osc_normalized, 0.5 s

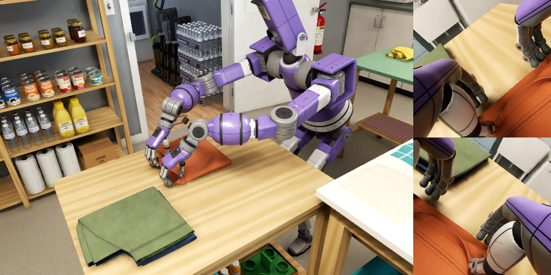R 726 -70 830, -2 9 -100, 99 16 -1, 30, tips 15 24 124, 21 70 125, 4 70 125, -12 70 122. L 733 54 832, -2 -8 -100, -98 18 0, 30, tips 15 -24 124, 21 -69 125, 4 -69 125, -13 -70 121. Base. Camera 1122 977 1590, -43 -74 -51, -85 53 -5

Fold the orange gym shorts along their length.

[0.115, 0.000, -0.004, 0.016, -0.107, 0.000, 0.37, 0.000, 0.000, 0.000, 0.000, 0.000, 0.000, 0.000, 0.000, 0.000, 0.000, 0.000, 0.000, 0.114, -0.001, -0.010, -0.021, -0.109, -0.001, 0.37, 0.000, 0.000, 0.000, 0.000, 0.000, 0.000, 0.000, 0.000, 0.000, 0.000, 0.000, 0.000, 0.000, 0.000, 0.000]
